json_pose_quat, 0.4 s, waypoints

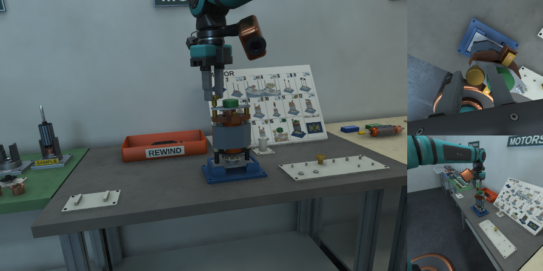R 705 42 221, 0 0 -100, 38 -92 0, 33. Base. Camera 110 379 313, 86 -43 -28, -47 -88 -6
{"arm": {"position": [0.705, 0.042, 0.221], "rotation": [0.000, -0.981, -0.194, 0.000], "gripper": 0.033}, "base": [0.000, 0.000, 0.000]}

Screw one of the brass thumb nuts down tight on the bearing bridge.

{"arm": {"position": [0.704, 0.042, 0.222], "rotation": [-0.002, -0.756, -0.654, 0.000]}}
